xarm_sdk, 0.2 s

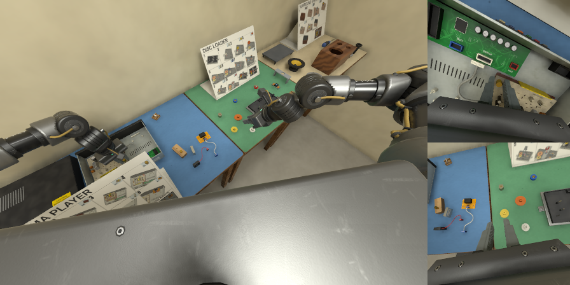R 489 -233 175, 47 33 -82, 58 -82 0, 22. L 447 386 38, 0 0 -100, -64 77 0, 19. Base. Camera 114 -11 701, 47 -8 -88, -17 -99 0
right.set_servo_cartesian([488.8, -232.8, 174.9, 179.8, -35.2, 35.2])
right.set_gripper_position(172)
left.set_servo_cartesian([447.1, 386.4, 38.2, -179.9, -0.2, -140.2])
left.set_gripper_position(150)
base.move(0.0, 0.0, 0.0)

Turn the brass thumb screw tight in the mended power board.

right.set_servo_cartesian([488.8, -233.0, 174.8, 179.8, -35.2, 35.2])
left.set_servo_cartesian([447.1, 386.5, 38.1, -179.9, -0.2, -140.2])
left.set_gripper_position(3)
